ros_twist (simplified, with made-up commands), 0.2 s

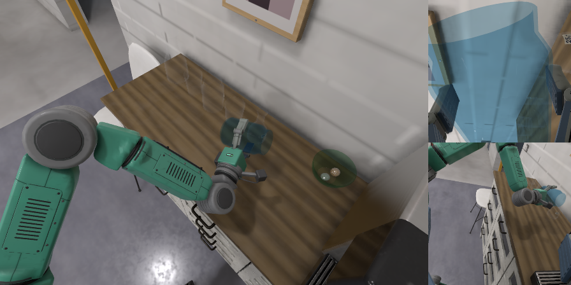R 322 -162 352, 4 98 -21, 100 -3 6, 116. L 661 362 162, 87 50 -3, 13 -29 -95, 87. Base. Camera 371 100 698, 30 46 -84, 82 -57 -1

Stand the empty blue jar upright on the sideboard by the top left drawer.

right_twist: {linear: {x: 0.000, y: 0.000, z: 0.000}, angular: {x: 0.00, y: 0.00, z: 0.00}}
right_gripper: {position: 0.116}
left_twist: {linear: {x: -0.073, y: 0.118, z: -0.008}, angular: {x: -0.65, y: -0.30, z: 0.11}}
left_gripper: {position: 0.078}
cmd_vel: {linear: {x: 0.000, y: 0.000}, angular: {z: 0.00}}
